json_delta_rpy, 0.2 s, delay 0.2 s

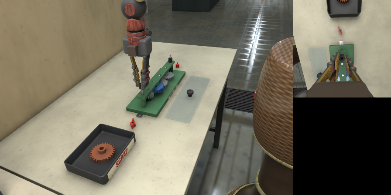R 578 212 134, 1 0 -100, 98 18 1, 18. Base. Camera 83 808 571, 52 -65 -55, -81 -58 -8

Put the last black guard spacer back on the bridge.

{"arm": {"position": {"x": -0.7, "y": -0.3, "z": -4.6}, "grip": 0.08}}
